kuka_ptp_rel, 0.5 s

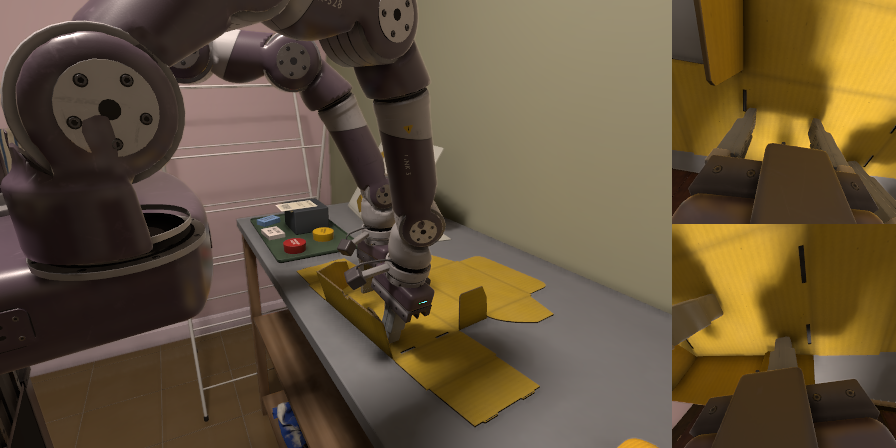R joints -9 47 41 77 40 20 -29, 425 -86 870, -4 21 -98, -1 -98 -21, 0. L joints -19 65 20 69 0 27 17, 493 41 865, 0 0 -100, -2 -100 0, 76. Torso joints 840. Base. Camera 59 -542 1272, 47 82 -33, 86 -51 -3

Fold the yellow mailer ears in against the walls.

R: PTP_REL {A1 8.31, A2 -1.66, A3 3.31, A4 -2.34, A5 1.37, A6 -0.77, A7 -9.21}
R: GRIP(0.2)
